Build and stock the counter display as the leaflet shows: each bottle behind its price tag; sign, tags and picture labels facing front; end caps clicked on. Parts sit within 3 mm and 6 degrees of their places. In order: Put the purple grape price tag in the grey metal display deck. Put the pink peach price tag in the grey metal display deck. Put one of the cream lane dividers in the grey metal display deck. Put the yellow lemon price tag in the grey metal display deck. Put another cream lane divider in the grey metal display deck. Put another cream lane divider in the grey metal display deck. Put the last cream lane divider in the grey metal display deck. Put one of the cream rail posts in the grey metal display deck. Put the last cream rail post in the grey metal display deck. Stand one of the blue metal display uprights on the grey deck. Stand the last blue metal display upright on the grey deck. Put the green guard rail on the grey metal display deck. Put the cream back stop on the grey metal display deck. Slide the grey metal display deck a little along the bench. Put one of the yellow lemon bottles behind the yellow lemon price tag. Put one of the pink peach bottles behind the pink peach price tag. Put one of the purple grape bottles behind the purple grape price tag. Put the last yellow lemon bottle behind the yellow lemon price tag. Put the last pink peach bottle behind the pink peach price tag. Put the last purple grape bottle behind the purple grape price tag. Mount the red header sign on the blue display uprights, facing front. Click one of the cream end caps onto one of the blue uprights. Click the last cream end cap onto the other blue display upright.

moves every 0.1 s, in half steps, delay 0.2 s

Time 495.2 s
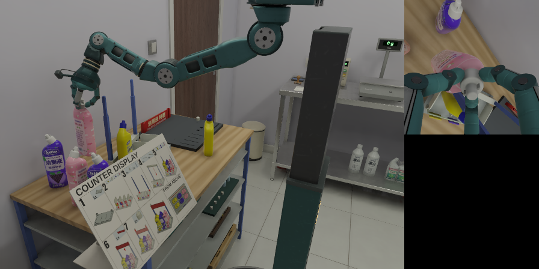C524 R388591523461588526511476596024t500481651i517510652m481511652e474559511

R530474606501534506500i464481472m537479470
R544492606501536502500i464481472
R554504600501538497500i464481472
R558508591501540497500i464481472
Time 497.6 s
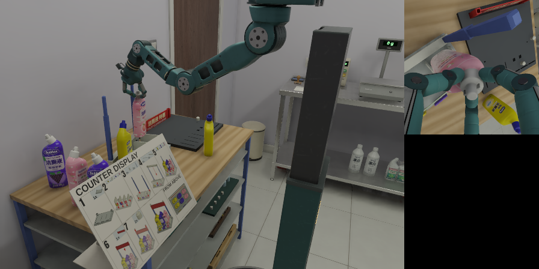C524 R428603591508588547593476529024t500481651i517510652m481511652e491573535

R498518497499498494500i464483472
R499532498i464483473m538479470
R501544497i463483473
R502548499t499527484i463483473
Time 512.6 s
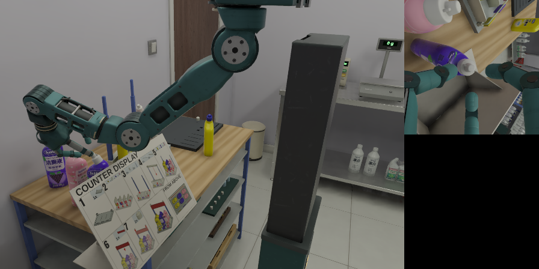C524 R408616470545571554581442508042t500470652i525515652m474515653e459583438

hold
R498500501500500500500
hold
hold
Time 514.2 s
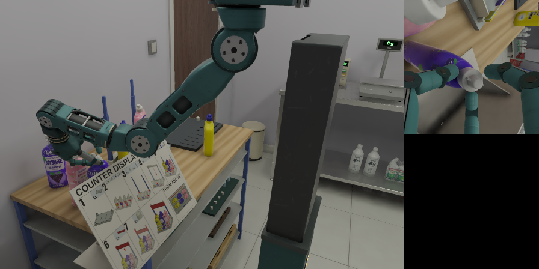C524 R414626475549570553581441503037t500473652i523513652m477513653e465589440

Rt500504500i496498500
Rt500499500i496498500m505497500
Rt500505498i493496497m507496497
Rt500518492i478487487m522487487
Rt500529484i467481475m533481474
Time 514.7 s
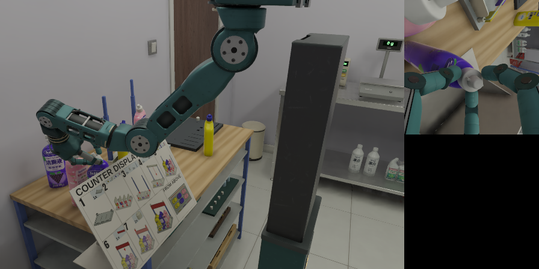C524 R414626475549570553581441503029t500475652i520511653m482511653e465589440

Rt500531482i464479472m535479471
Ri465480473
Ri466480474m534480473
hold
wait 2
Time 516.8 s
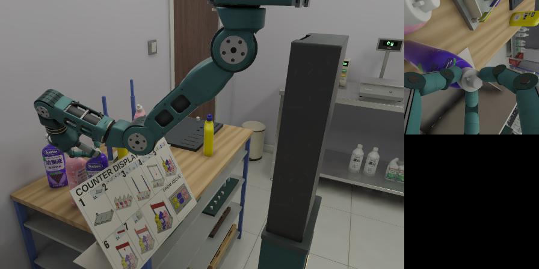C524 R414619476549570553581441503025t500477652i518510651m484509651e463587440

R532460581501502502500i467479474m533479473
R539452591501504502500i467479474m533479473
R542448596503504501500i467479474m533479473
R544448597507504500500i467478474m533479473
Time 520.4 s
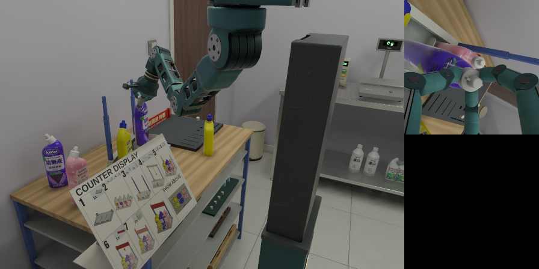C524 R436602566461570559515441579025t500477652i518510651m484509651e490579493

Ri469477475m531478475
Ri469476475m531478475
R502496496i469476475m531478475
Ri469476475m531478475
Ri469476475m531478475
Ri469476475m531478475
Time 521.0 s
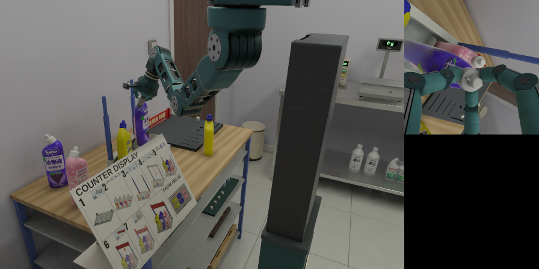C524 R436601566461570560515441579025t500477651i518510651m484509652e490579493

Ri469476475m531478475
R496496498i469476475m531478475
R487498498500498500500i469476475m531478475
R473504502i469476475m531478475
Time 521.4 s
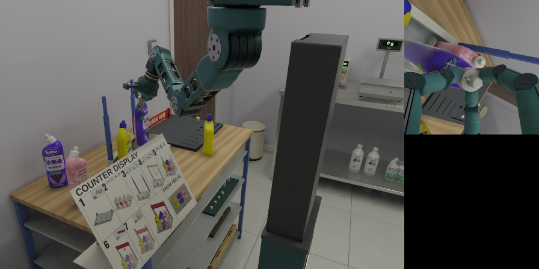C524 R436602565461570559515441579025t500477651i518510651m484509652e490580493

R460512503501498502500i469476475m530478475
R455524504i469476475m530478475
R460532503i470476475m530478475
R475542501i470476475m530478475
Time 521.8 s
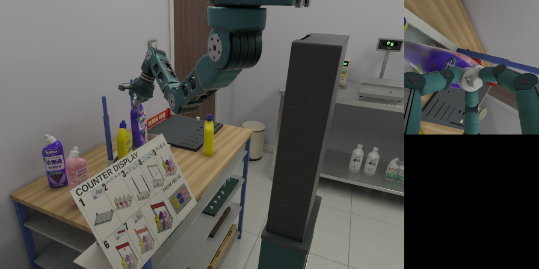C524 R430604566460570559514441580025t500477651i518510651m484509651e488577493

R490546499i470476475m530478475
R502546499i470476475m530478475
R503536498i470476475m530478475
R503522498i470476475m530478475
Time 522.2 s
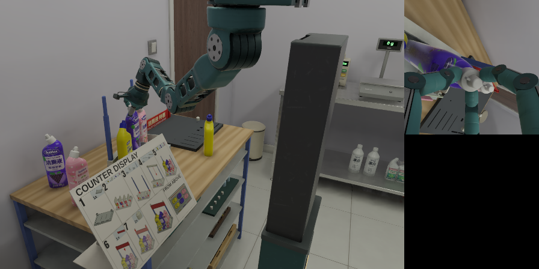C524 R425614567460570559514441580025t500477651i518510651m484509651e486577492

Ri470476475m530478475
Ri470476475m530478475
Ri470476475m530478475
Ri470476475m530478475
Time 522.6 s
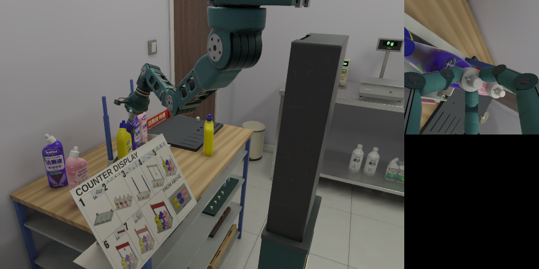C524 R425619567460570559514441580025t500477651i518510651m484509651e486578492

Ri470476475m530478475
Ri470476475m530478475
R501494497i470476475m530478475
Ri470476475m530478475
R501494497i470476475m530478475
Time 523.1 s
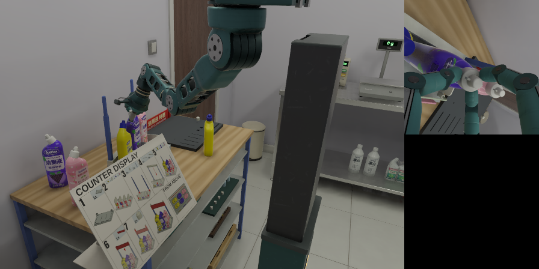C524 R425618567460570559514441580025t500477651i518510651m484509651e486578492

Ri470476475m530478475
Ri470476475m530478476
Ri470476475m529478476
R501498497500504500500i470476475m529478476
R500500496500506500500i470476475m529478476
R500502496i470475475m529478476
R501500497i470475475m529478476
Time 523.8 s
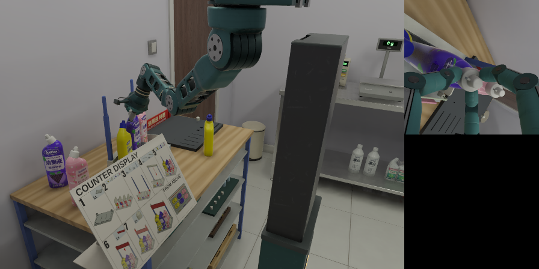C524 R425619567461570560516441579025t500477651i518510651m484509652e486578492

R501500497i470475475m529478476
R502502499t500524487i476481483m524483484
Rt500509497i491493496m508493496
Rt500499500i500500501m499500500
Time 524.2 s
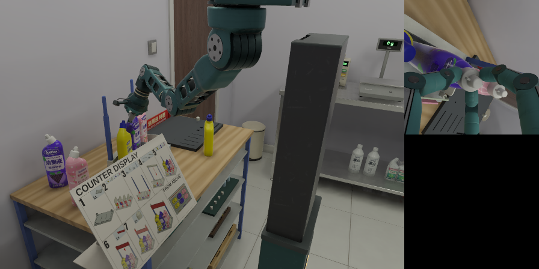C524 R425619567461570560517441579025t500477651i518510651m484509652e486578491

Rt500499500i501500500
Rt500499499i501501499m499501499
Rt500499499i502501499m499501499
Rt500496500i505503500m495503500
Rt500494500i506503500m493504500
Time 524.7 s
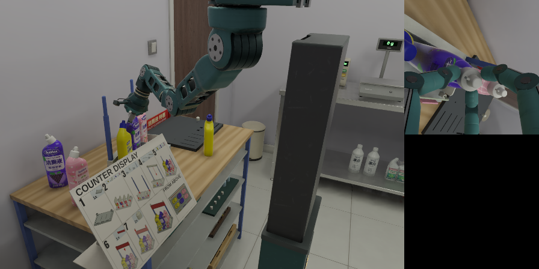C524 R425619567461570560517441579030t500474652i520512652m481511652e486578491

Rt500495501i505503501m494504501
Rt500499501i502501501
hold
hold
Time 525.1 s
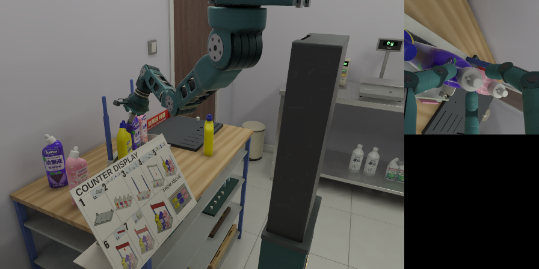C524 R425619567461570560517441579043t500469652i526515652m475514652e486578491

Rt500501500
R500500500
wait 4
R498502501
hold
hold
Rt500499500
R502498499
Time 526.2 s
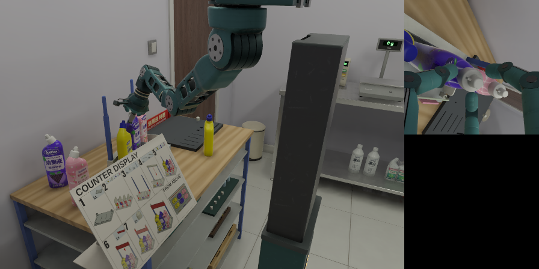C524 R425620567461570560517441579042t500471652i525515653m475515652e486578491

R509486488
R517472474i499500500
R526462466t500505499i494496498m506497498
R533460469502500496500t500502500i499500500m501499500
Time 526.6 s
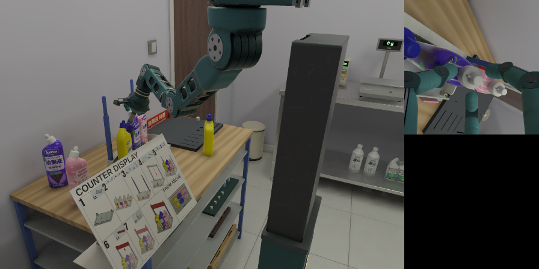C524 R426618565461570560517441579042t500470652i525515653m475515652e486579490

R548476490507498489500t500506498i492496497m508496497
R563498516511496479500t500499501i502501501m498501501
R579514539517494474500
R593522549519494470500t500497501
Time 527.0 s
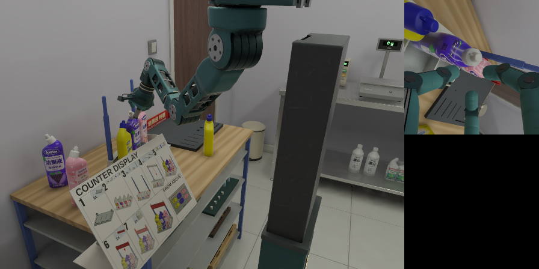C524 R434612561464570562513438577033t500474651i521512651m479512651e489585487

R600524550517496466500
R603522547514498466500
R603520543511498463500
R604520540508498463500
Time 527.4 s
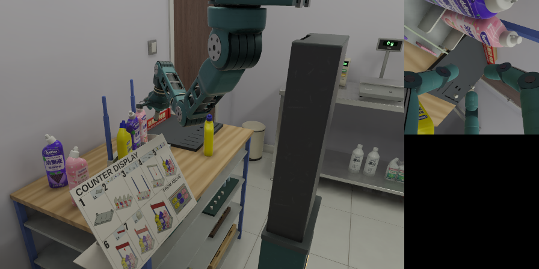C524 R454616571477569569495428570039t500472652i524514653m476514652e494586488

R605516539505496462500
R608512535502496461500
R606508529498496462500
R604504521493496462500
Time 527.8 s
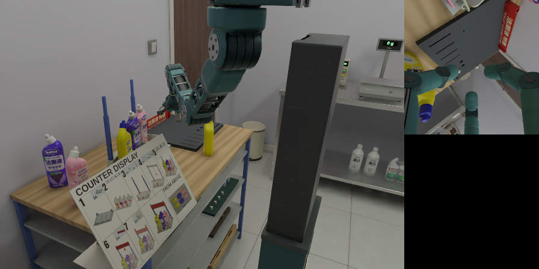C524 R476620579493569572474429566039t500472652i524514653m476514652e499586490

R603500515491494461500
R599496510487492463500
R583496510482492474500
R566498512479494485500
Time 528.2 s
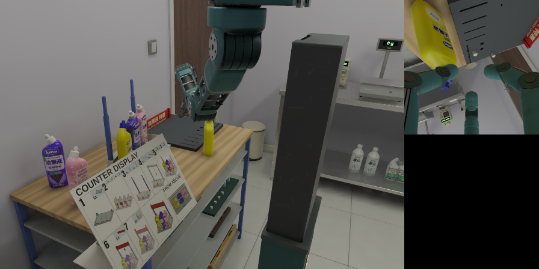C524 R498621583509573568454443567039t500472652i524514653m476514652e503584494

R539500511480498494500
R520500509484500500500
R503498505489502502500
R500500500
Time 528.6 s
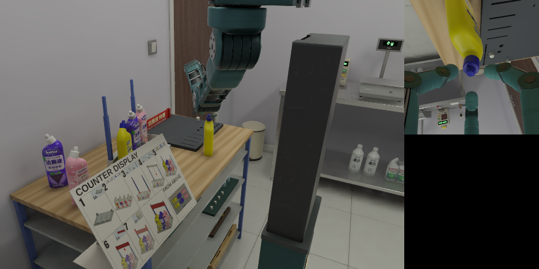C524 R510620584514580559446456572039t500471652i524514653m476514652e507579500

hold
hold
R500512507
R503526517
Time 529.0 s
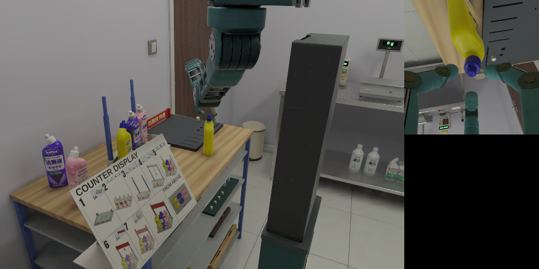C524 R511620585513583555447459574039t500471652i524514653m476514652e507575503

R505536523
R504538526
R503532521
R503522517
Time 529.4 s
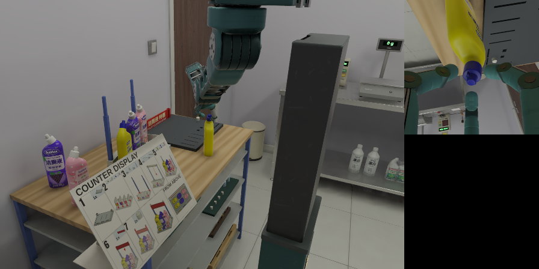C524 R511626588513583555447459574039t500472652i524514653m476514652e508572505

R501512509
hold
hold
Rt500503500i497498500m502499500
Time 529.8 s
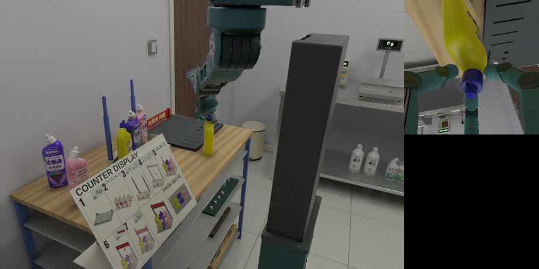C524 R512630591513583555447459574039t500471652i524514653m476514652e507566509

Rt500505500i495497500m504498500
Rt500505500
Rt500505500i495497500m504497500
Rt500505500i495497500m504497500
Rt500505500i499500500m504498500
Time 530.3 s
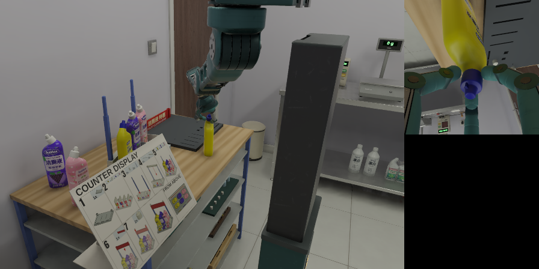C524 R512630591513583555447459574031t500476652i520511653m479512652e507566509

Rt500501500i498499499m501499500
Rt500511495i483490491m515491492
Rt500522488i470483480m528484482
Rt500522488m528484482
hold
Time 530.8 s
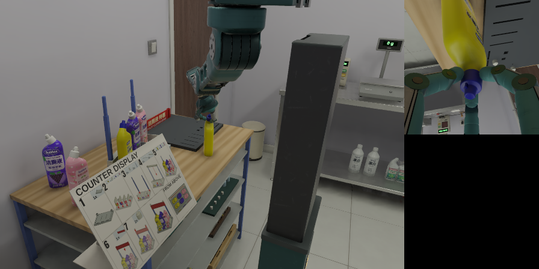C524 R512630591513583555447459574024t500480652i517510653m482511652e507566509

Ri473485482
Rt500520489
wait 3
R502494499
R501476497
R499456498503498501500t500522488i472484480m528484480
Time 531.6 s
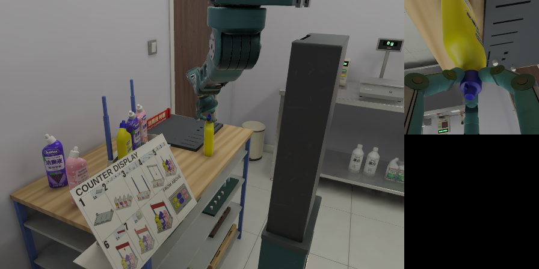C524 R512630591513583555447459574023t500481652i516510652m482510652e507566509

R495440499503492501500t500525486i468482477m531482477
R490438495500486500500t500527483i465480473m534480473
R482448490500476500500t500529482i464480471m535480472
R476462487502466499500
